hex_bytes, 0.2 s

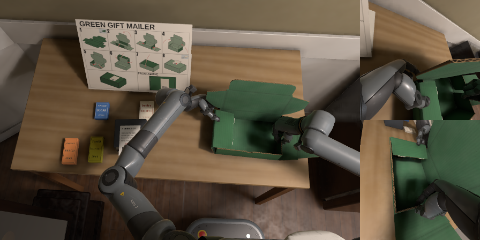R 358 1157 344, 10 96 -28, -64 27 71, 0, tips 16 40 123, 24 51 123, 6 45 64, -14 42 55. L 127 1146 448, 78 36 -51, -22 -60 -77, 32, tips 18 -12 123, 26 -77 125, 6 -44 73, -13 -40 65. Base. Camera 1213, -1 94 35, 100 2 0

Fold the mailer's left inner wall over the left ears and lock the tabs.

7FF80981182A8187ECFFF800800800800800800800800800800800800800800800800800800B1D800800800800800800800800800800800800800800800
